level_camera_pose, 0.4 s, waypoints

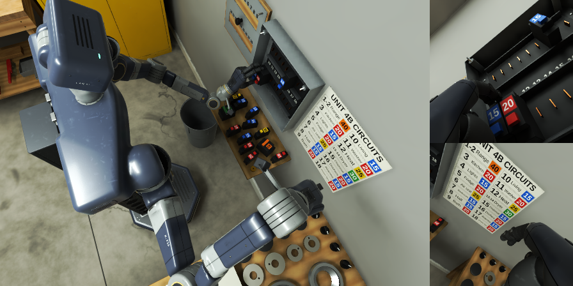R 229 651 118, 0 100 0, 90 0 45, 96, tips 15 -12 123, 24 105 124, 6 106 125, -10 40 66, -21 39 60. L 220 861 700, 91 1 41, 0 100 0, 68, tips 15 -8 124, 24 -90 125, 6 -91 125, -10 -43 57, -21 -42 52. Base. Camera 1989, 3 92 39, 100 -3 0
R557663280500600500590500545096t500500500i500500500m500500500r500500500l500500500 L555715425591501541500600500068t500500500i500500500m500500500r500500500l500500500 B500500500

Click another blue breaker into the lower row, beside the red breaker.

R557663279500600500590500545096i499500500 L558715427591501541499600500053t507436473i498535495m499532492
